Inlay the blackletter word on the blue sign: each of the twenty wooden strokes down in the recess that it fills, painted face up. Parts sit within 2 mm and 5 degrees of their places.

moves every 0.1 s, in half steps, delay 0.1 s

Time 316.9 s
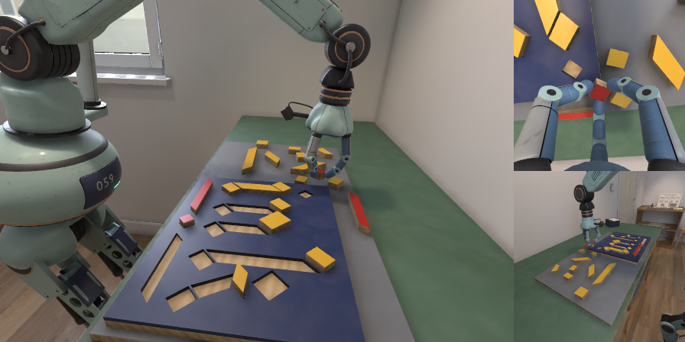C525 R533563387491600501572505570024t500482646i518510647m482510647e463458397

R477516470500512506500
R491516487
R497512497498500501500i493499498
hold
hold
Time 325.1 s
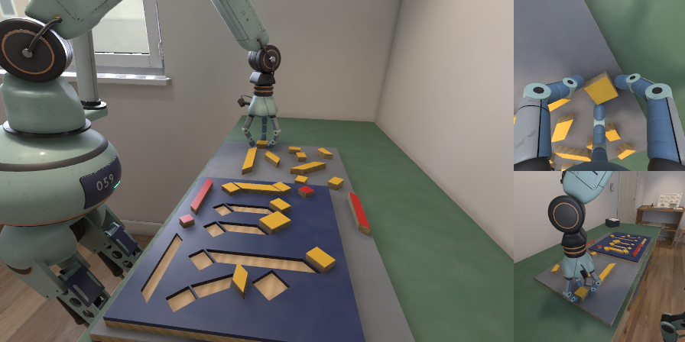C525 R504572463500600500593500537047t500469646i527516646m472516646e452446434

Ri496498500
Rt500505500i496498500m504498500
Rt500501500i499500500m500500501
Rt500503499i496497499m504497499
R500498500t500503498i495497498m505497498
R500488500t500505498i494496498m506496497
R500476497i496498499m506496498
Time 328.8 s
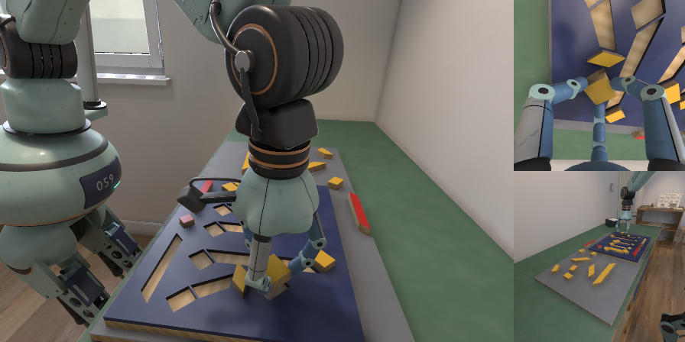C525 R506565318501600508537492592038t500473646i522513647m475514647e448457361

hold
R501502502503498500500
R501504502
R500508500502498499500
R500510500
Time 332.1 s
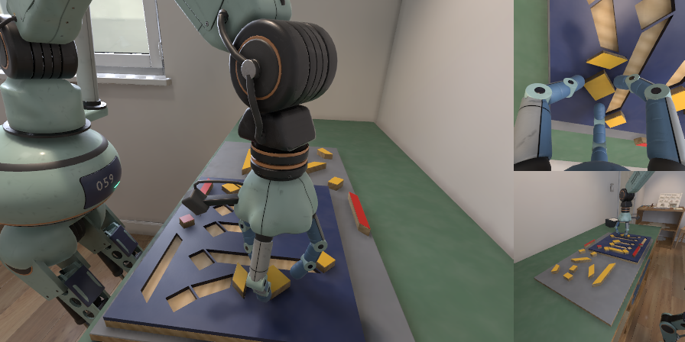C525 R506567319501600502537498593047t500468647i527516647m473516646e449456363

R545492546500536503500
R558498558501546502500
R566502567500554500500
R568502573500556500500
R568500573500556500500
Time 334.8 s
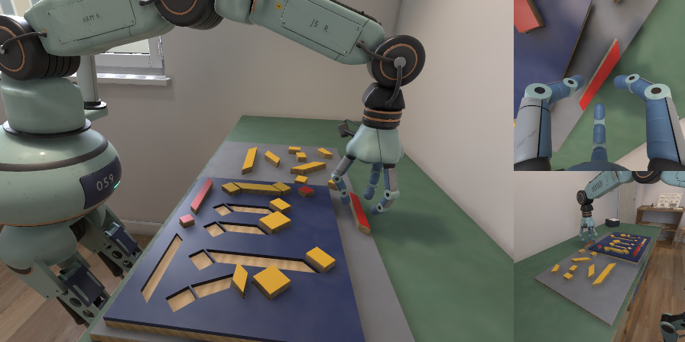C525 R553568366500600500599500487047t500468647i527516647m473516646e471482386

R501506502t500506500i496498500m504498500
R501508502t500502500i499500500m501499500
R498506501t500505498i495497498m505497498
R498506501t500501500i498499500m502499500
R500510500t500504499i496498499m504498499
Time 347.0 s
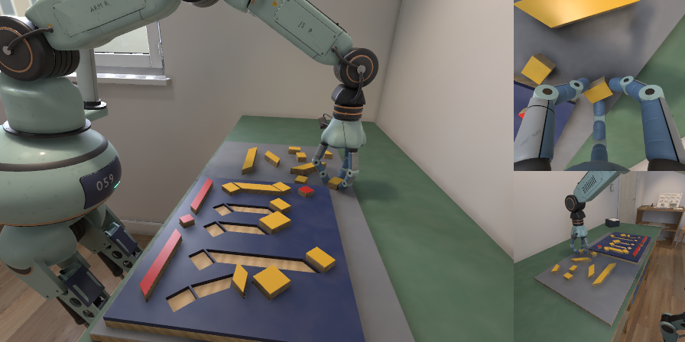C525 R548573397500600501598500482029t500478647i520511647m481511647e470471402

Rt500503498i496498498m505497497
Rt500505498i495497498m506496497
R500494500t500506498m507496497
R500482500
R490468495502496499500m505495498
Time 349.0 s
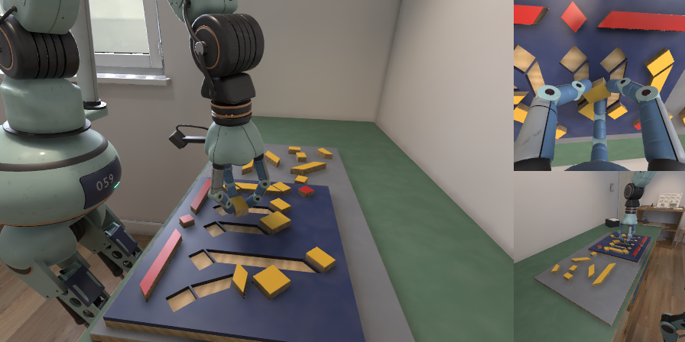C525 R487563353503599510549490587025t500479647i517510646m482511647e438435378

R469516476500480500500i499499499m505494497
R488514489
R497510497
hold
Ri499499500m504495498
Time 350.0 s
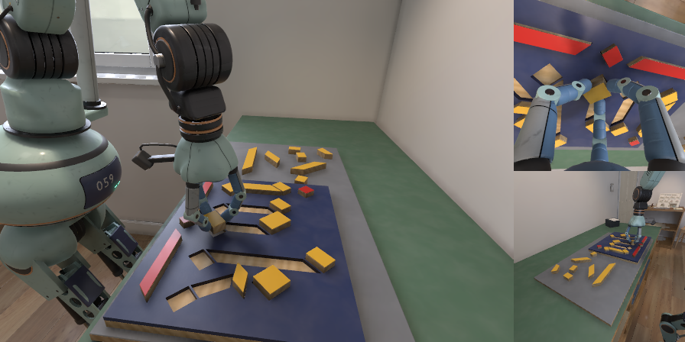C525 R481567348504600509537490593025t500479647i517510646m482511647e437435376

R500506503
R500504503499500498500
R500504500
R499504496
R499504496498500501500
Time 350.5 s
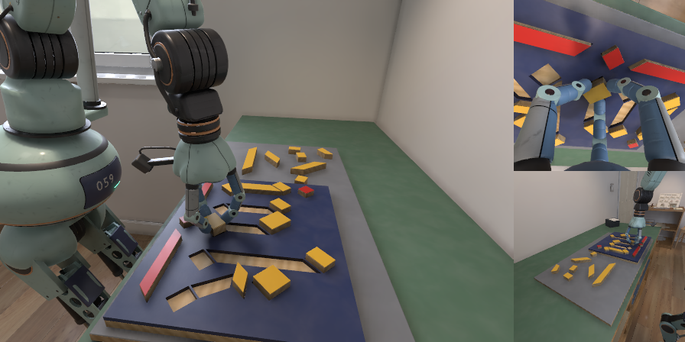C525 R481568349505600507535492593025t500479647i517510646m482511647e438436376

R499504498494500502500
R501504502489500502500
R501504504487500503500
R502504506490500503500
R503502503493500501500
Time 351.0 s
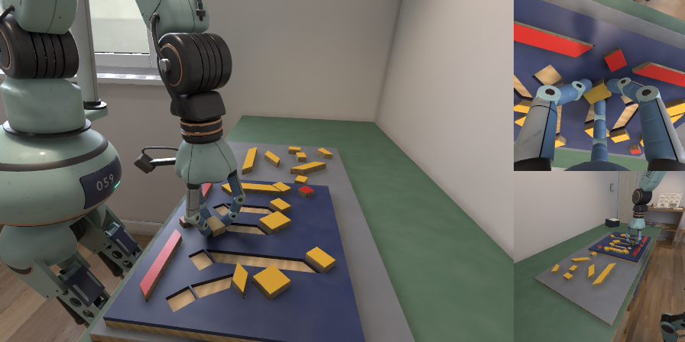C525 R481569348503600500535499594025t500479647i517510646m482511647e439435378

hold
hold
Rt500503499i500499500m503496499
Rt500501500m501499500
Rt500499500i501501500m499500500
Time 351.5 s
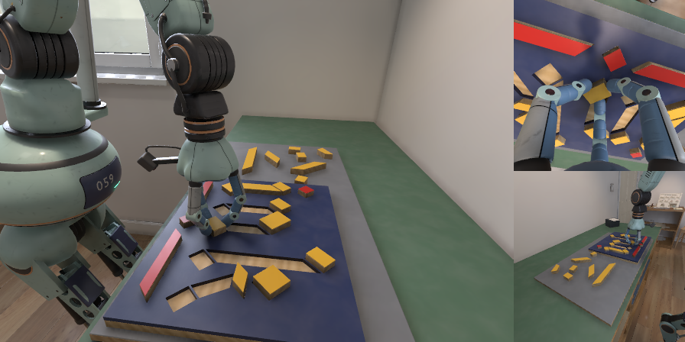C525 R482569349503600497535502594026t500479647i517510646m482511647e439435379

Rt500497500i503502500m497501500
Rt500495499i505503500m496502499
Rt500491499i508505500m492504499
Rt500493500m494503500
Rt500496500i506504500m496502500
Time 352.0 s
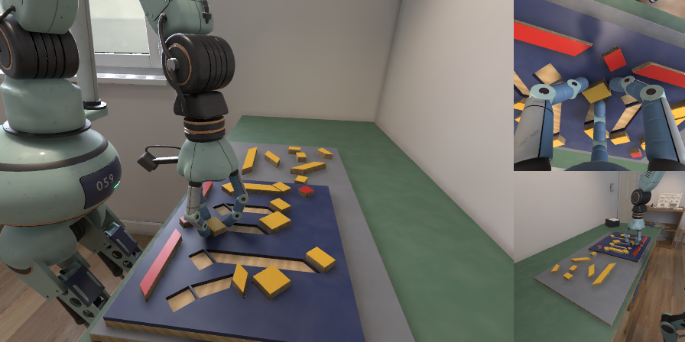C525 R482569349503600497535502594041t500471646i524514646m475515647e439435379

Ri505503501
hold
hold
R500492503i503501501
R501482504
R506478519500504500500i499499500
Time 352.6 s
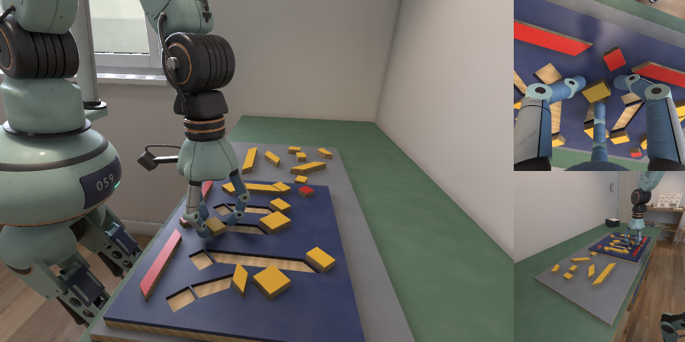C525 R482568349503600497535502594046t500470646i528516647m474515647e438434380

R513480536501510502500i498499500
R521488561501514502500
R529496586500520500500i498499500
R535500602502524499500
R537500608503526500500
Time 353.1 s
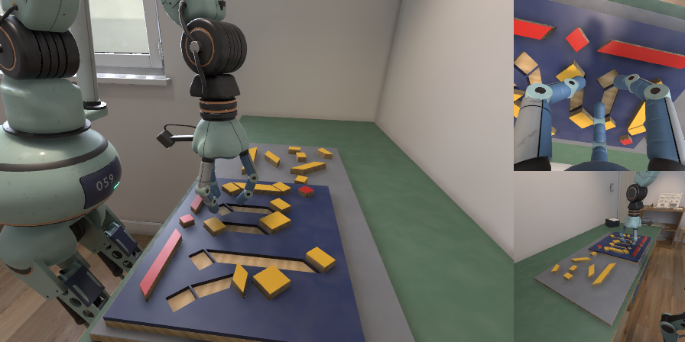C525 R487564365502600497548502588044t500470646i526515647m474515647e439432390

R537500608503526500500
R538500612504526499500
R538500612504526499500
R538500612503526500500
R537500611503526500500
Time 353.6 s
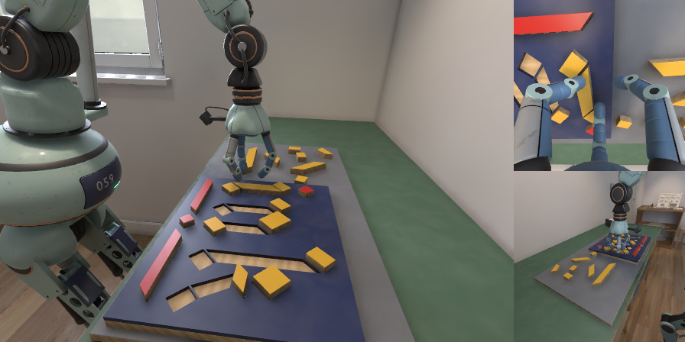C525 R496564392501600498566501575044t500470646i526515647m474515647e443433400

R538500609504526499500
R538500612504526499500
R537502611503526500500
R534508598503524500500
R528514582503520500500
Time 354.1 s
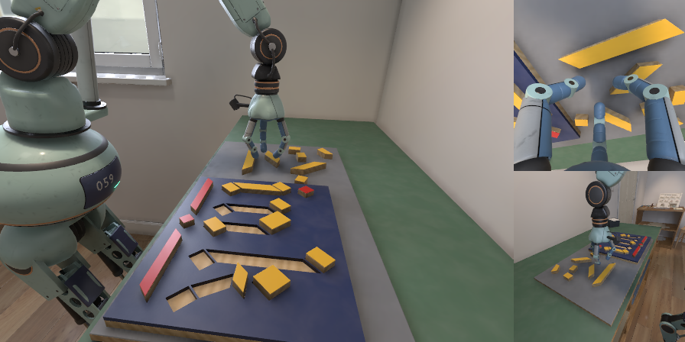C525 R507565426500600499584501555044t500470646i526515647m474515647e449439416

R521516558503514500500
R513514536503508500500
R506506516
R501502504502502499500
hold
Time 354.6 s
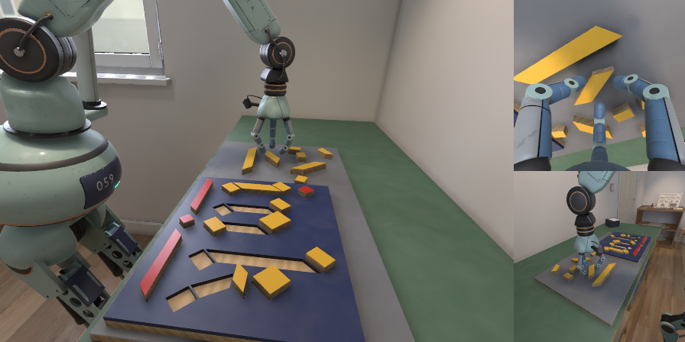C525 R511568437500600500588500547044t500470646i526515647m474515647e453443421

hold
R499508498
R499516498
R499518498
R500516500
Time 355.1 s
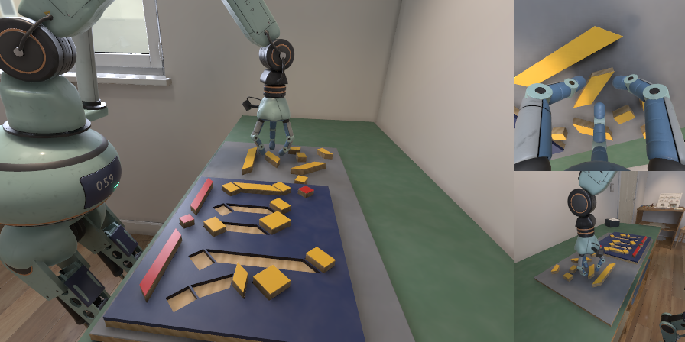C525 R511569437500600500589500546044t500470646i526515647m474515647e453444421

R500514500
R500510500
hold
hold
hold
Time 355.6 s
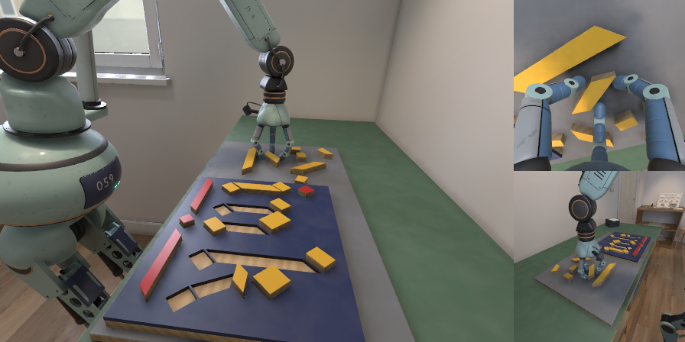C525 R511572437500600500589500546044t500470646i526515647m474515647e455446421

Rt500504500i495497500m505497500
hold
Rt500504500i495497500
Rt500504500i495497500m505497500
Rt500505500i495497500m505497500
Rt500499500i499500500m505497500
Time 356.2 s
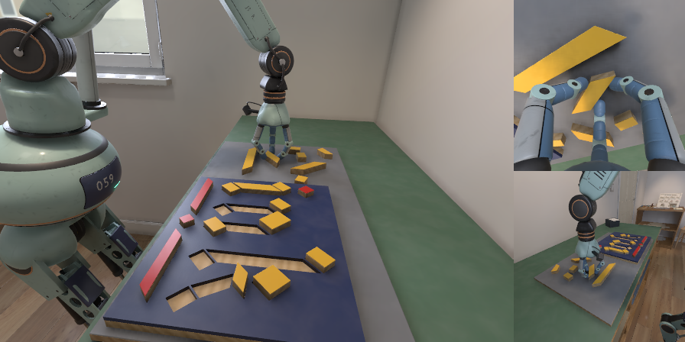C525 R511572437500600500589500546032t500474647i519512647m480512647e454445421

Rm505496499
Ri501500499m506496499
Rt500502499i498498499m501498499
Rt500507498i494496497m504497498
R500494500m502497498
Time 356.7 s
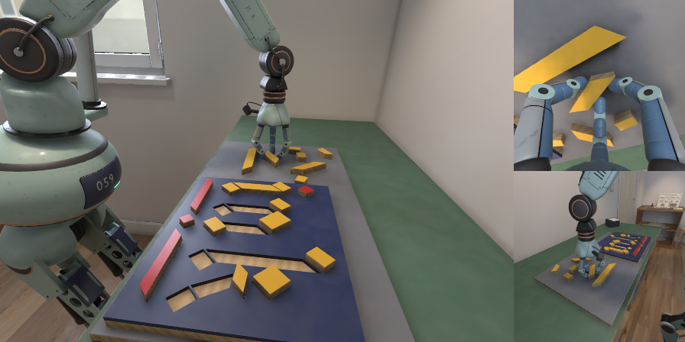C525 R511572437500600500589500546028t500473647i518511646m485510647e455445421

R500482500i496497498
R497468490500496500500t500504499i499497500
R493456474500490500500
R490460451500484500500i500496500m501496499
R484478426503478500500
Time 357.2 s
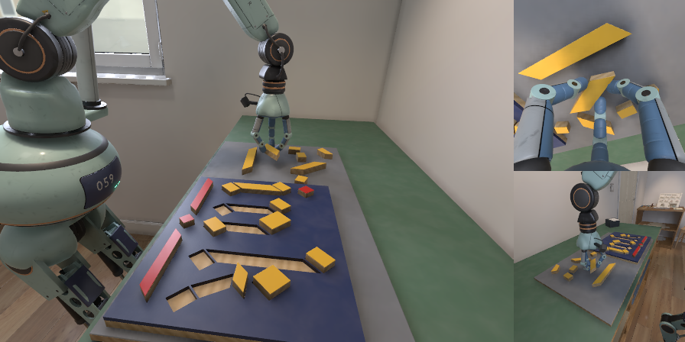C525 R510564431501600500585499552026t500473647i516510646m486510646e450439417

R480494409503472500500
R475498397502468499500
R474500393500466497500
R474500393502464499500
R476500392502464499500
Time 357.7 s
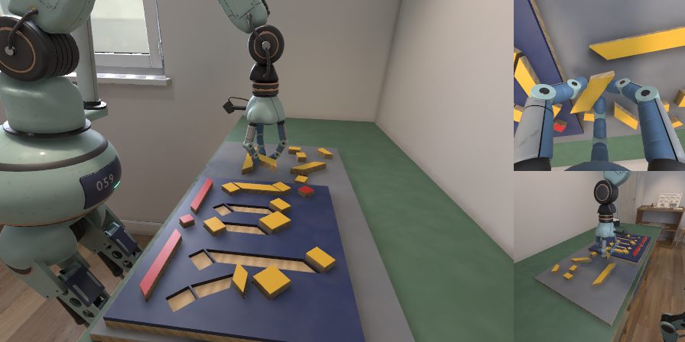C525 R503563404502600504566496575026t500473647i516510646m486510646e445435404

R476500389500464497500
R476500392500464497500
R474500390500464497500
R474500393500466497500
R474500390500466497500
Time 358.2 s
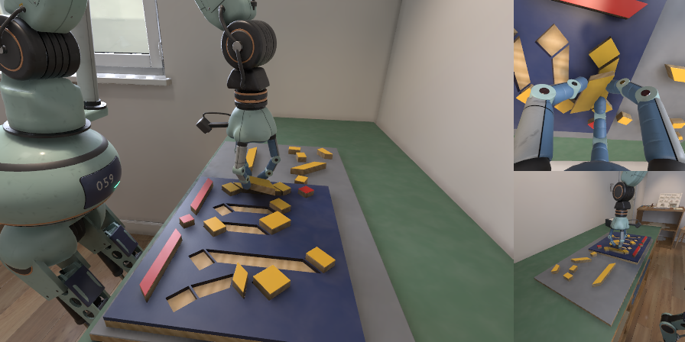C525 R497563377503600506540493591026t500473647i516510646m486510646e443434392

R477502396500466497500
R479504408499470498500
R484504429499476498500
R488506455499484498500
R495504475499492498500
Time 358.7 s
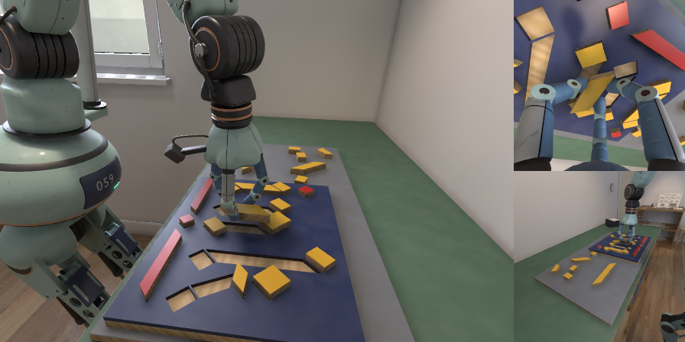C525 R491564352504600508513491599026t500473647i516510646m486510646e441437379

hold
hold
hold
hold
hold
hold
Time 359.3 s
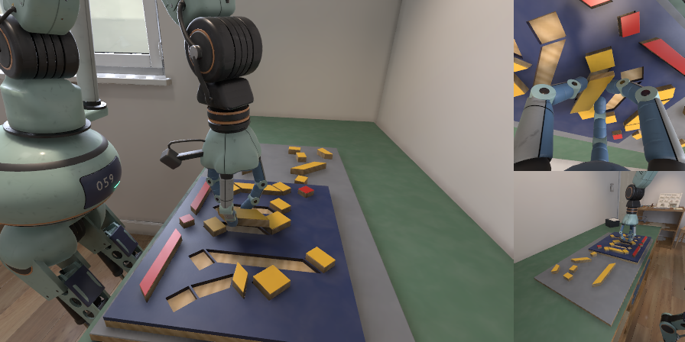C525 R491564351504600508512492599026t500473647i516510646m486510646e441437378

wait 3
R500504503498498501500
R500506503498498504500
R501510502
R501512502500500503500
R500510500
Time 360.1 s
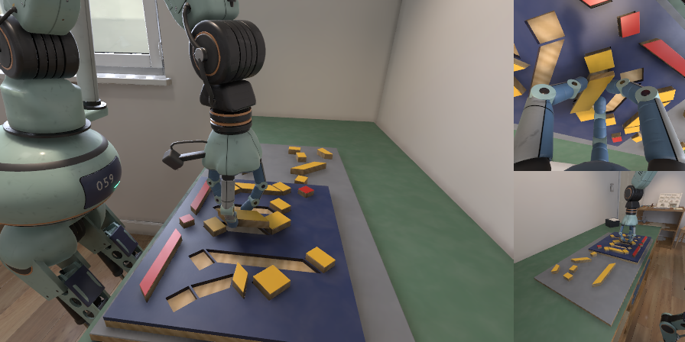C525 R491565351502600507511493599026t500473647i516510646m486510646e442438378

R500508500
R500506500
R500506500
R499504498
R497502497497500500500
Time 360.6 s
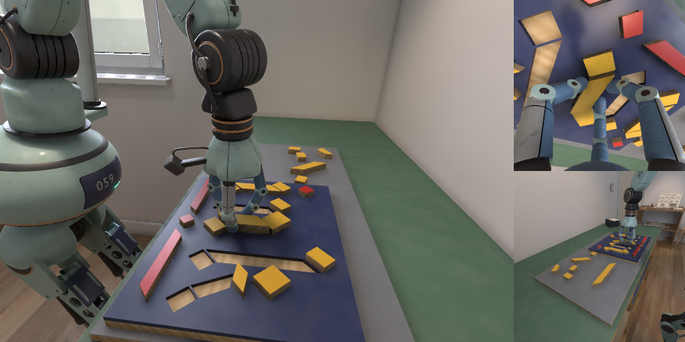C525 R491568351501600507511493599026t500473647i516510646m486510646e443439378

R499504498491500502500
R501504504488500505500
R502506506487500506500t500506498i501496499m500496499
R501506504487500506500
R501504504491500502500t500505498i497498498m503497498
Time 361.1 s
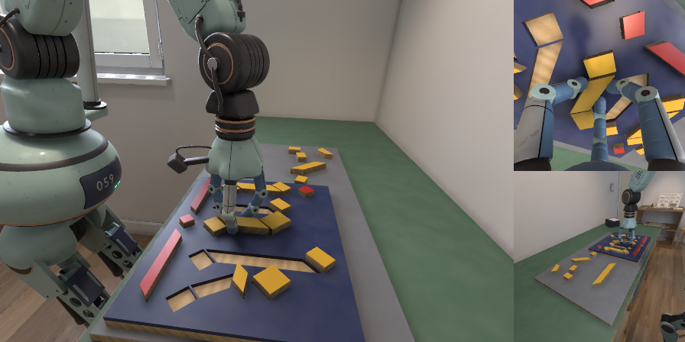C525 R491569351498600498511502599026t500473647i516509646m486509646e445440380

R501500502
hold
hold
R500500500i499497500
hold
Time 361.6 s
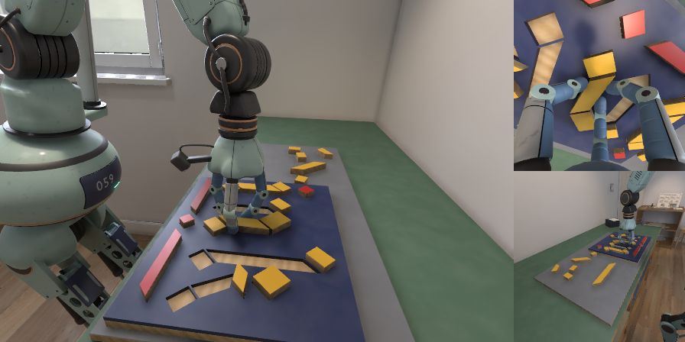C525 R491569351497600495511505599025t500473647i514510645m487510645e445439381

hold
hold
hold
Rt500504499m501497499
Rt500501500i500499500m500499500
Rt500499500i501500500m499500500
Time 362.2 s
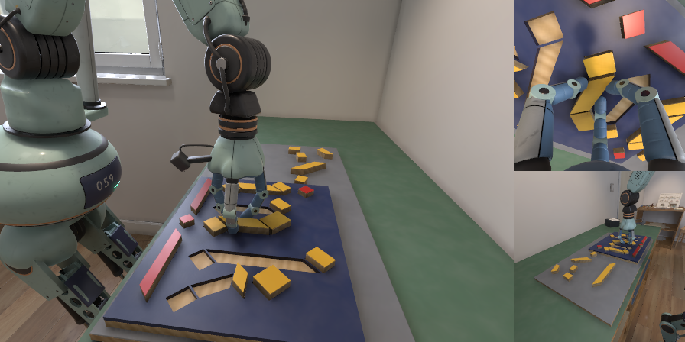C525 R491569352497600495511505599025t500473647i515510646m487510645e445439381

Rt500497500i503502500m497502500
Rt500495500i505503500m495503500
Rt500493499i511506500m488506500
Rt500497500i509504501m490505501
Rt500501500i507503501m492503501
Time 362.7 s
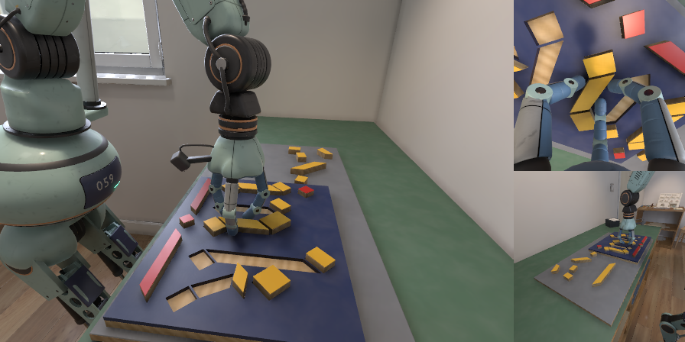C525 R491569352497600495511505599040t500467647i521514646m479514646e445439381

hold
Rm497500501
R500500500i501500500m497501501
R500492500m496501501
R503484503
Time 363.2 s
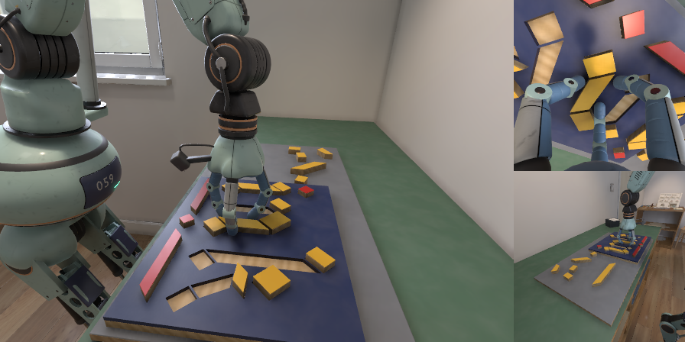C525 R491569352497600495511505599045t500469647i526516647m475515646e445439381

R506478516500502500500m499500500
R512478535500506500500m501500500
R524486561500512500500
R535496583502516499500
R539500598502518499500
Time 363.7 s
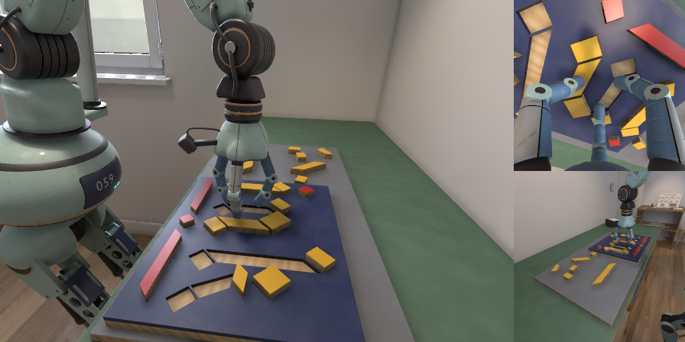C525 R494564359497600495516505599046t500469647i526515647m473516647e443437386

R540500605502518499500
R543500608502520499500
R543500611503520497500
R543500608503520497500
R543500611503520497500
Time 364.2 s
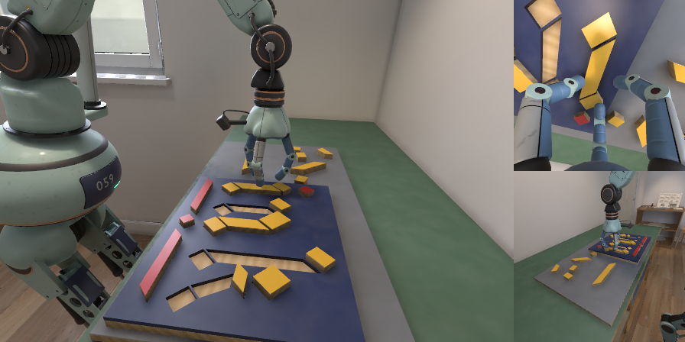C525 R507564391498600497535504593046t500469647i527515647m473516647e449439401

R543500608503520497500
R544500610503520497500
R544502610503520497500
R543500608504520499500
R543500611504520499500
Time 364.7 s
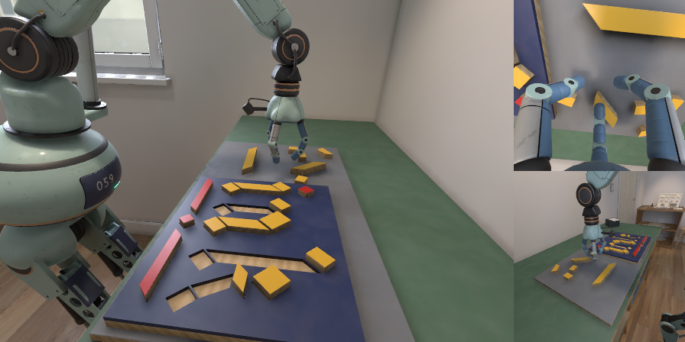C525 R519564421499600498553502585046t500469647i527515647m473516647e455445415

R542502607503518497500
R538508599503518497500
R533514585502516499500
R524514559502510499500
R516514537502506499500
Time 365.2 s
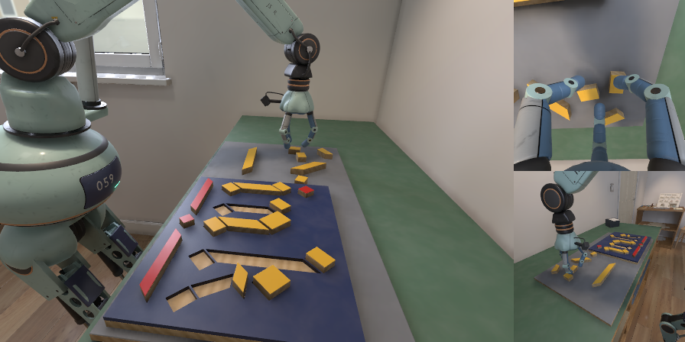C525 R529566448499600499566501575046t500469647i527515647m473516647e461456427

R506508516502504499500
hold
hold
hold
R500504500t500505500i496498500m504497500
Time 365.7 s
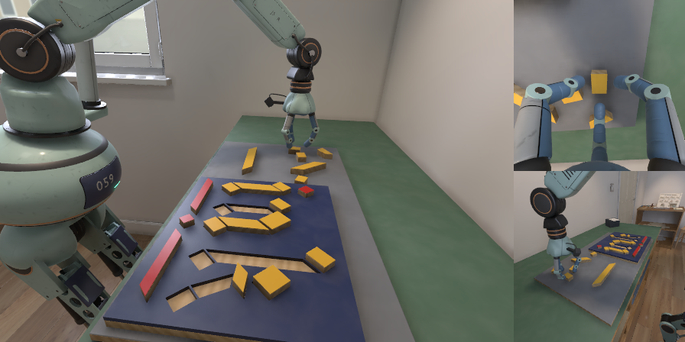C525 R530568451500600500568500573046t500469647i527515647m473516647e461457428

R500508500t500506500i496497500m505497500
R502510499t500501500i499499500m501499500
R502510499t500504498i494497498m506497498
R500512500t500501500i499499500m501499500
R498514501
